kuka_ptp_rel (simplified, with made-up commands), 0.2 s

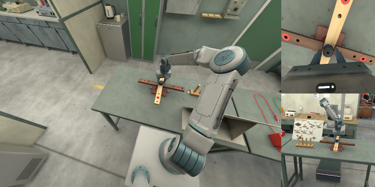R joints 18 49 50 97 -44 56 -154, 580 142 110, 0 0 -100, -38 93 0, 44. Torso joints 587. Base. Camera -7 169 727, 55 15 -82, 27 -96 0

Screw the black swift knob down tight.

PTP_REL {A1 0.02, A2 -0.04, A3 0.02, A4 0.11, A5 -0.05, A6 -0.03, A7 -0.12}
GRIP(4.5)
